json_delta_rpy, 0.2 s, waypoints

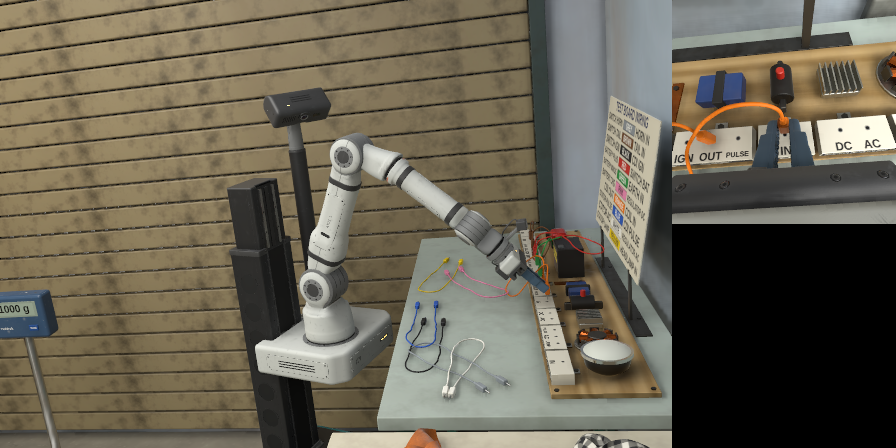R 672 52 899, 66 24 -71, 34 -94 0, 11. Base. Camera 1146 -1566 1534, -53 81 -25, 85 51 -12

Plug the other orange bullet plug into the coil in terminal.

{"arm": {"position": {"x": 0.4, "y": 2.2, "z": -7.2}, "grip": 0.00}, "base": {"forward": 0.1, "left": 0.0, "turn_left": 0.0}}
